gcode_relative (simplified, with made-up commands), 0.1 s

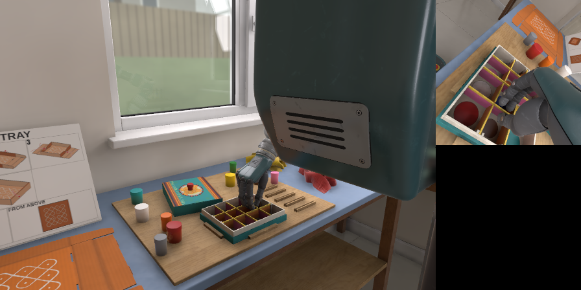R 416 -179 45, -2 7 -100, -6 100 7, 8, tips 15 35 125, 24 59 126, 7 58 126, -10 43 58, -22 41 53. Base. Camera -124 330 422, 78 -56 -26, -58 -81 -1

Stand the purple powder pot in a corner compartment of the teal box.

G91 G1 X-0.4 Y0.0 Z9.4 A0.0 B0.0 C0.0 S14.2
M100 (thumb) -0.1 -0.1 -1.0
M100 (ring) 0.0 -1.0 1.6
